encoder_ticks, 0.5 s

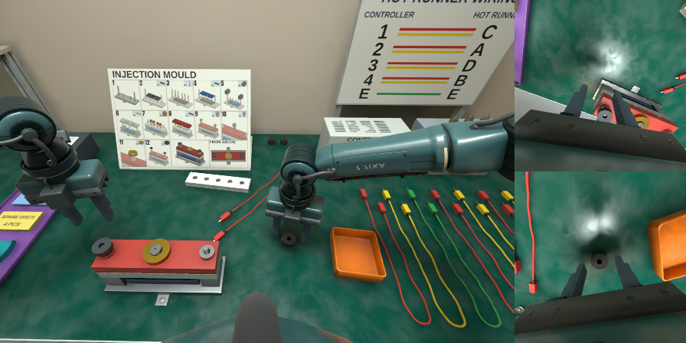R joints 89 24 -111 99 -94 69 -90, 429 -78 41, 0 -1 -100, -26 -97 1, 52. L joints 111 68 -119 115 -87 79 -125, 400 322 143, 0 1 -100, 19 -98 -1, 46. Torso joints 376. Base. Head 0 43. Camera 112 0 529, 73 0 -68, 0 -100 0
3062,2326,783,3172,976,2839,1027,52,3313,2827,696,3355,1057,2946,629,46,376,0,0,2048,2048,2536

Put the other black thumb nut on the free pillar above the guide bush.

3029,2312,768,3147,947,2813,1029,52,3313,2827,696,3355,1057,2946,629,46,376,0,0,2048,2048,2536
